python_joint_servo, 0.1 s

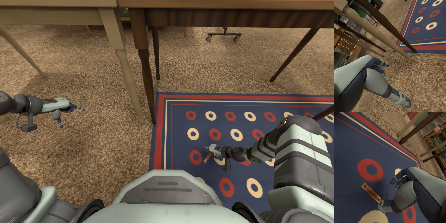R joints 86 35 2 94 -38 9 -89, 383 -261 66, 0 1 -100, 67 75 0, 17, tips 14 19 91, 14 60 91, 5 37 62, -8 34 55. L joints 150 10 -59 117 -62 -18 -54, 401 387 435, 0 0 -100, -86 50 0, 61, tips 12 11 103, 13 -89 104, 5 -36 62, -9 -34 55. Torso joints 130. Base. Camera 125 6 856, 59 1 -80, 2 -100 1
right.servo_j([1.507, 0.618, 0.031, 1.648, -0.668, 0.162, -1.559])
right.gripper.move(0.017)
right.move_thumb(0.014, 0.019, 0.091)
right.move_index(0.014, 0.060, 0.091)
right.move_middle(0.005, 0.037, 0.062)
right.move_ring(-0.008, 0.034, 0.055)
left.servo_j([2.626, 0.178, -1.022, 2.038, -1.083, -0.320, -0.946])
left.gripper.move(0.061)
left.move_thumb(0.012, 0.011, 0.103)
left.move_index(0.013, -0.089, 0.104)
left.move_middle(0.005, -0.036, 0.062)
left.move_ring(-0.009, -0.034, 0.055)
torso.move(0.130)
base.move(0.000, 0.000, 0.000)

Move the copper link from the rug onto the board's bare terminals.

right.servo_j([1.451, 0.608, 0.053, 1.594, -0.677, 0.162, -1.549])
right.gripper.move(0.016)
right.move_thumb(0.014, 0.020, 0.091)
right.move_index(0.014, 0.060, 0.092)
right.move_middle(0.005, 0.036, 0.063)
left.move_index(0.013, -0.090, 0.104)
base.move(0.000, 0.000, 0.001)
